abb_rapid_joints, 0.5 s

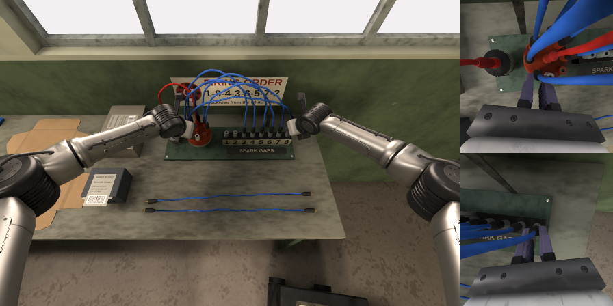R joints 77 33 -96 67 71 -47 26, 713 -243 106, 47 11 -88, 27 -96 2, 14. L joints 78 31 -95 79 62 -55 43, 680 157 134, 46 -12 -88, -25 -97 0, 14. Torso joints 394. Base. Head 0 58. Camera 229 0 709, 53 0 -85, 0 -100 0
T_ROB_R: MoveAbsJ [76.9,33.4,-96.3,67.1,71.0,-47.4,26.5], vmax, fine, tool0;
T_ROB_R: g_MoveTo 13.9;
T_ROB_L: MoveAbsJ [78.3,30.7,-94.9,78.8,62.4,-54.9,43.0], vmax, fine, tool0;
T_ROB_L: g_MoveTo 13.8;
Set_torso [394.0];
Set_base [0.0,0.0,0.0];
Set_head [-0.1,57.9];

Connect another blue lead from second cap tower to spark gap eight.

T_ROB_R: MoveAbsJ [74.9,33.8,-96.5,67.7,69.2,-45.8,27.7], vmax, fine, tool0;
T_ROB_R: g_MoveTo 0.0;
T_ROB_L: MoveAbsJ [76.4,30.9,-95.5,79.3,60.4,-53.5,44.5], vmax, fine, tool0;
T_ROB_L: g_MoveTo 0.1;
Set_torso [392.5];
Set_base [-0.1,0.1,0.0];
